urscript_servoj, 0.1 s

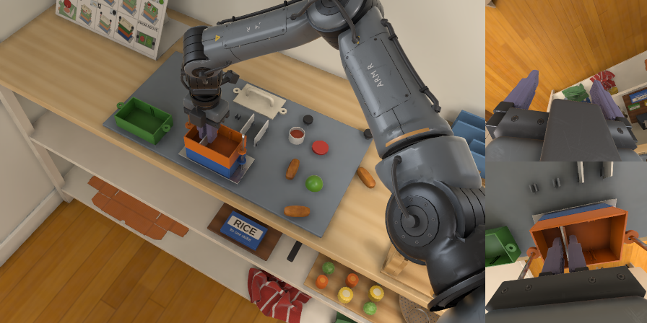R joints 28 105 -69 80 -53 20 34, 209 -749 946, 0 0 -100, -65 76 0, 14. L joints 20 -6 -56 93 37 -113 21, 385 -75 891, 0 0 -100, 0 -100 0, 94. Torso joints 477. Base. Camera 360 -93 1794, -20 -53 -82, -95 32 2
servoj([0.4935, 1.8379, -1.1974, 1.3982, -0.9201, 0.3473, 0.5889]) # right
rq_move(217) # right
servoj([0.3474, -0.0990, -0.9799, 1.6180, 0.6395, -1.9683, 0.3636]) # left
rq_move(0) # left
set_torso([0.477])
set_base([0.000, 0.000, 0.0000])

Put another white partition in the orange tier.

servoj([0.4948, 1.8455, -1.1929, 1.4031, -0.9256, 0.3499, 0.5884]) # right
set_base([0.000, 0.000, -0.0002])
